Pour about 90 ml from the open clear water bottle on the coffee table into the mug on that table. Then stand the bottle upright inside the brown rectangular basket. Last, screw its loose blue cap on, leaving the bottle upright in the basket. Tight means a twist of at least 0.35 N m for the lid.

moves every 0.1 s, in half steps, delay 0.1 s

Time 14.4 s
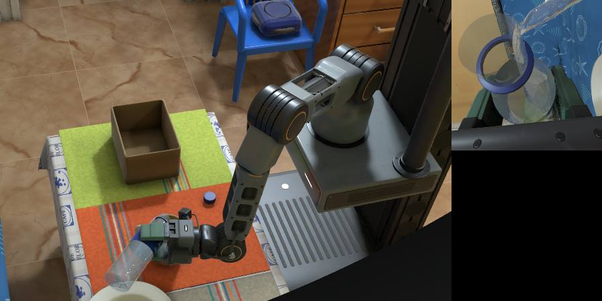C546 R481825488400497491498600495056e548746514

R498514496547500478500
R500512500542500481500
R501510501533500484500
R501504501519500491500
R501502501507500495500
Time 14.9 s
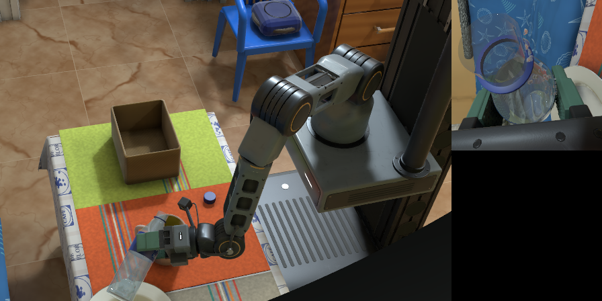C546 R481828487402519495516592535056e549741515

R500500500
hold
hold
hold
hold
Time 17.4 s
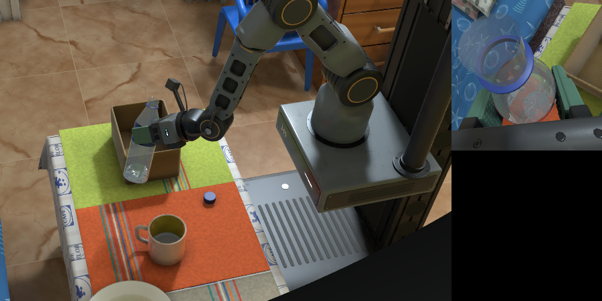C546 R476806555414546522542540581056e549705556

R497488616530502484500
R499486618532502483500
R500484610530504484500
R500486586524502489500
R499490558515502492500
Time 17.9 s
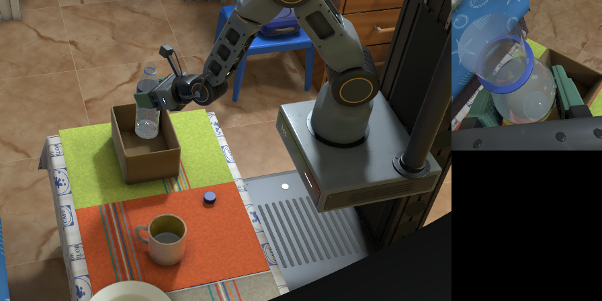C546 R475803588423550539548506587056e550702570

R499494531508502497500
hold
hold
hold
hold
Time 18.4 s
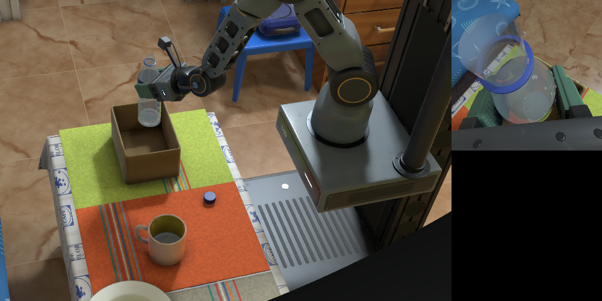C546 R475802594424550542549500587056e551702573

hold
hold
R500518500
R500540500
R500568500
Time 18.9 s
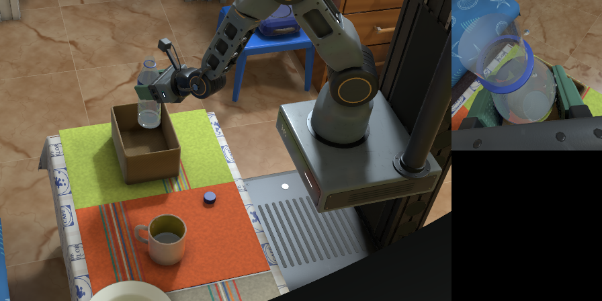C546 R475804594424550542549500587056e550702573

R501586499
R501598499
R501596499
R501580501
R501558501
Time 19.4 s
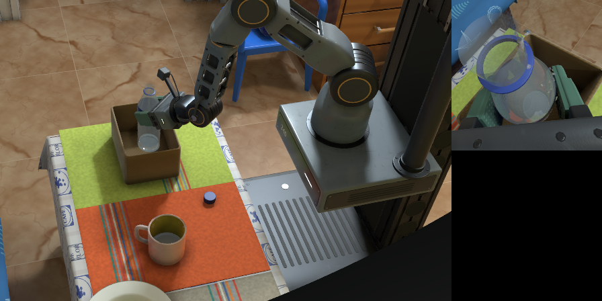C546 R475825594424550542549500587056e533719573

R501534499
R501520499
hold
R501506501
hold
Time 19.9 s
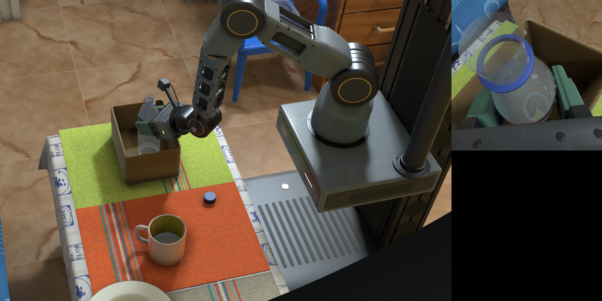C546 R475834594424549542549500587056e528726573

hold
R500506500500500497524
hold
hold
R503506500
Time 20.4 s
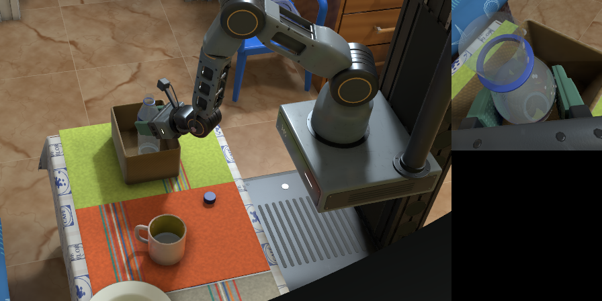C546 R475834594424550542549500587060e528726573

hold
hold
hold
hold
hold
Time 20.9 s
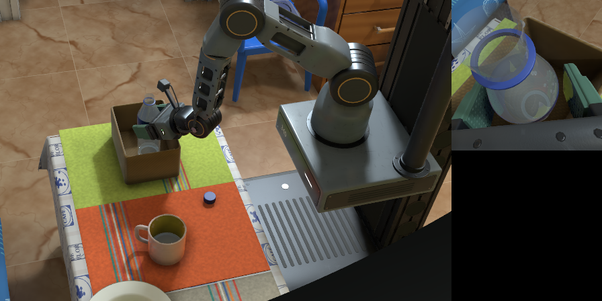C546 R475835594425550542549500587080e528727573

hold
R511490494
R528480485
R549468469494502500500
R564462456484506499500
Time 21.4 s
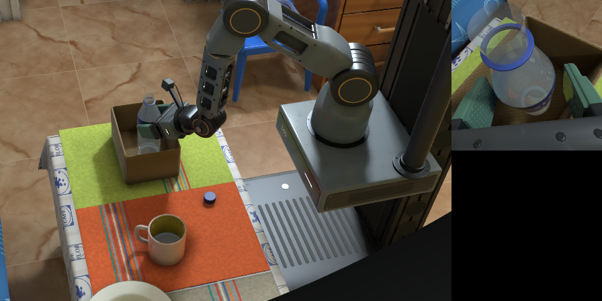C546 R479832591425550542549500587080e530724572

R574464445464518495500
R576474437443530489473
R577478430431542486500
R576480428431548483500
R576484428435554479500
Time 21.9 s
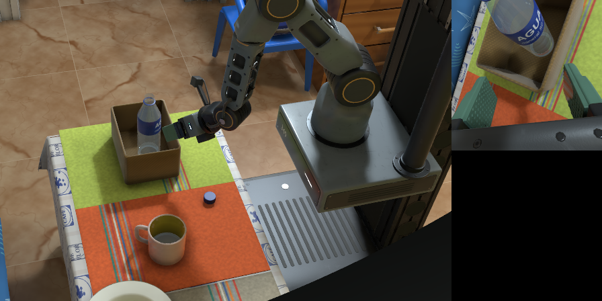C546 R499824576439572533570530565079e545707564

R576490431438556476500
R566512439445558474500
R553538451450560471500
R538570461457560469500
R529586475465556471500
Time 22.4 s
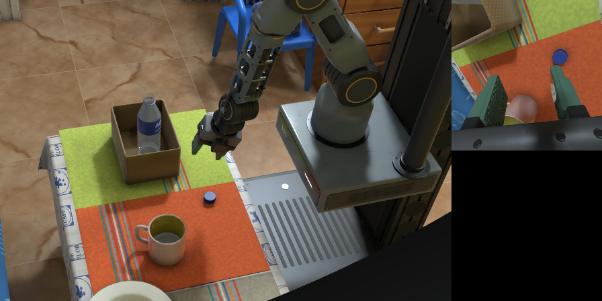C546 R516827560470594515595530504053e556699561

R518570486476540478500
R510540492487522488500
R505526494494514492500
R506524497495514493500
R506524497494514492500
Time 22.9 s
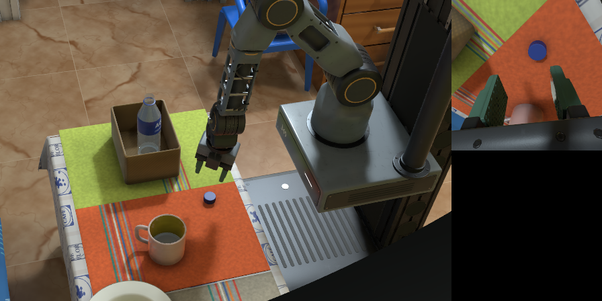C546 R520841557488599506595513473053e544709560

R504524496494512492500
R505524494495512490500
R504522496495514490500e482520499
R503522497495514493500
R507520498495516493500
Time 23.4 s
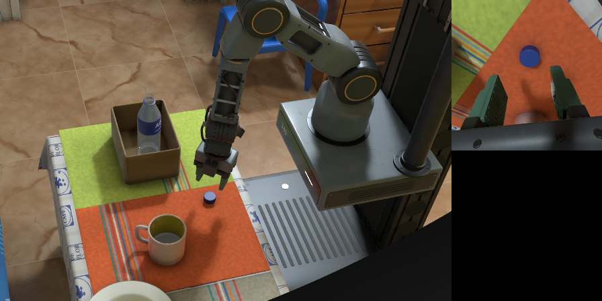C546 R521849556495600503592506462053e537714559

R504516496494516492500
R503516497
hold
hold
hold
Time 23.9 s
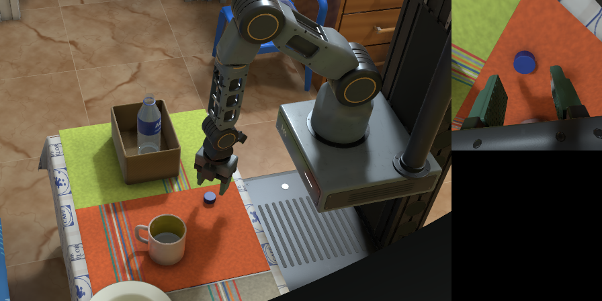C546 R522851556499600501589501455053e535718559

R500500500500500500494
hold
hold
hold
hold
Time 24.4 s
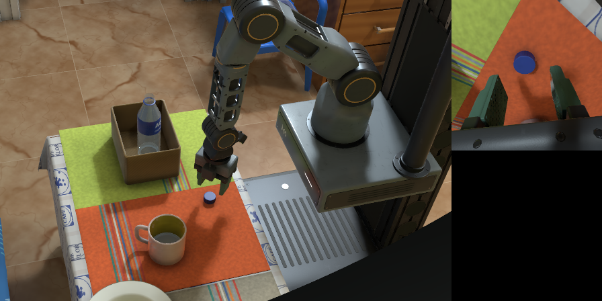C546 R522851556499600501589501455048e535718559

hold
hold
hold
R497514500500484497500
R496528499498468496500
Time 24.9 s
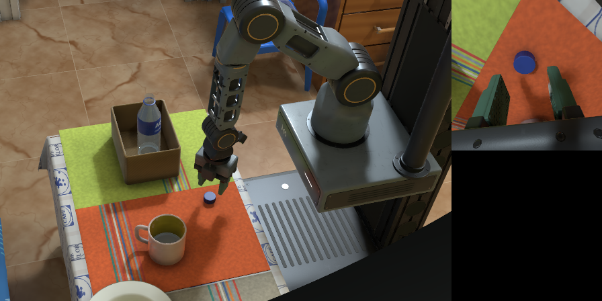C546 R522851556499600501590501456047e535718559

R494538500498462496500
R494538500498460496500
R497536500498460496500
R499532499498462496500
R500526500498462496500
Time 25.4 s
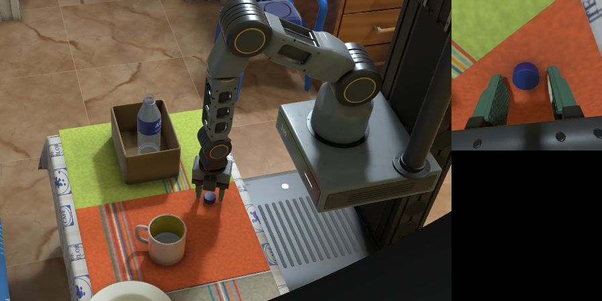C546 R521861556503600501599498490047e530727558

R500520500499464499500
R500510500499478499500
R500502500499492499500
hold
hold
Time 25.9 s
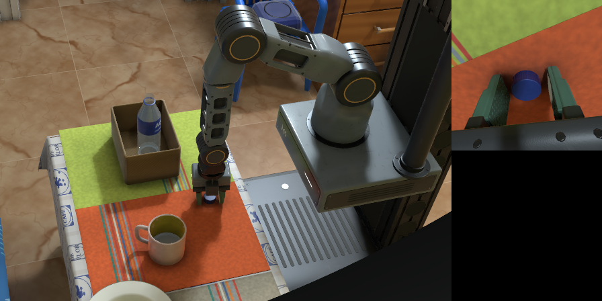C546 R521865555504600501599496511047e527731558

R500500500500500500460
R500500500500500500460
R500500500500500500460
R500500500500500500460
R500500500500500500465
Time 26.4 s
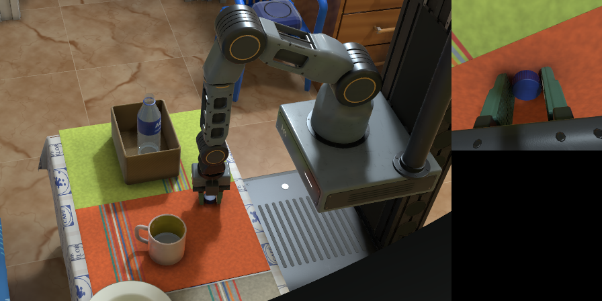C546 R521865555504600501599496511032e527731558

hold
R500494500
R500468500
R499434501499496501500
R496406504499488501500
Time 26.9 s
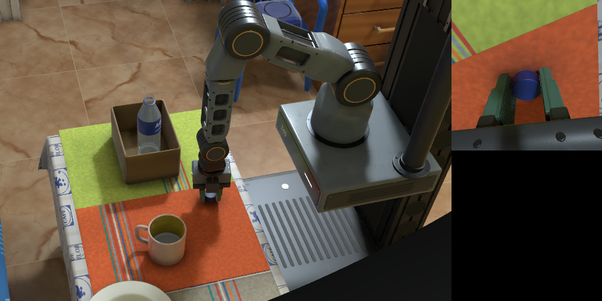C546 R521860555504600501599496511031e529728558

R493392507500480500500
R490386508500474500500
R489386509500474500500
R488388511500474500500
R482394516503472500500
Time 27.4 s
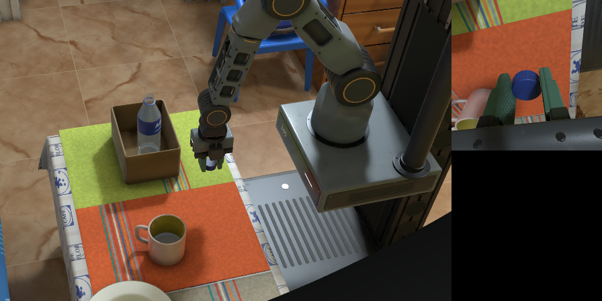C546 R519834557502600501596498528031e547705563

R467406530504470501500
R450420543507470504500
R435432557510468507500
R425442567512466508500
R421450572512464511500
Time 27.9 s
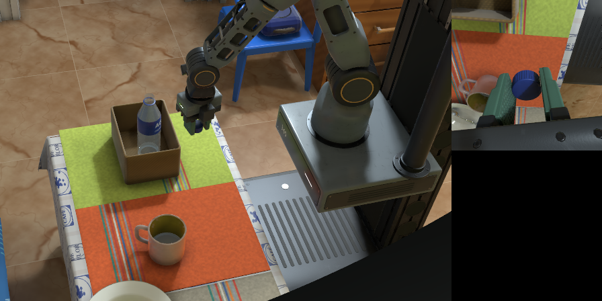C546 R507809568498600506583498556031e562695569

R420460573513460512500
R417476573515454516500
R419490572514450518500
R436500555509456517500
R458502537506470514500
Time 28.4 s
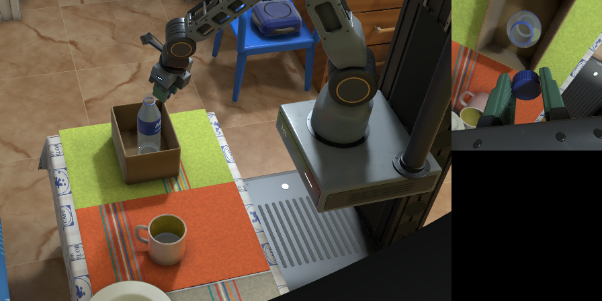C546 R486802587481597513555500584031e559697575

R480502517505486507500
R493500505
hold
hold
R500514500
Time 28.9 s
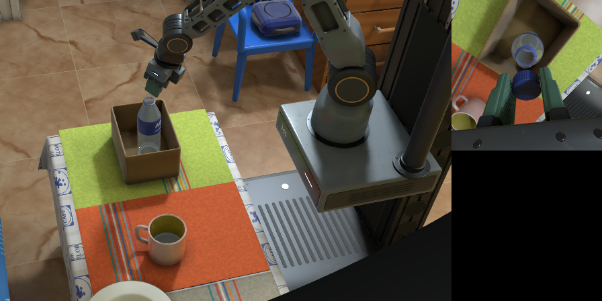C546 R482802590476596513546500589031e557698577

R497528500
R492532503
R486526506499498501500
R488520508
R492514506500500500500
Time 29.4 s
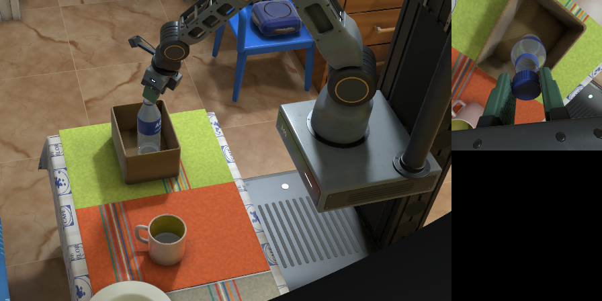C546 R480808591476596512546500589031e552701578

R492508506
R490504505
R492504503499500499500
R494504503498500496500
R497506503494500486500
